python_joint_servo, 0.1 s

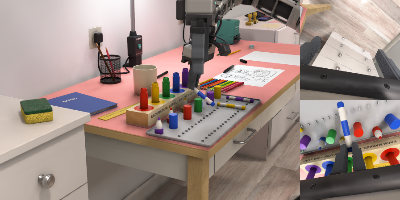R joints 116 30 -108 108 -81 82 -83, 432 -107 855, 17 -10 -98, 38 93 -3, 10. L joints -15 130 35 98 131 -97 28, 376 322 1022, 0 0 -100, 0 100 0, 110. Torso joints 240. Base. Camera 306 1178 1212, 18 -94 -30, -98 -19 -1
right.servo_j([2.028, 0.516, -1.887, 1.883, -1.412, 1.431, -1.454])
right.gripper.move(0.010)
left.servo_j([-0.262, 2.274, 0.603, 1.707, 2.280, -1.689, 0.491])
left.gripper.move(0.110)
torso.move(0.240)
base.move(0.000, 0.000, 0.000)

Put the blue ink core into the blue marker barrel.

right.servo_j([2.108, 0.545, -1.938, 1.969, -1.530, 1.435, -1.378])
right.gripper.move(0.007)
left.servo_j([-0.262, 2.273, 0.602, 1.711, 2.278, -1.685, 0.492])
torso.move(0.241)
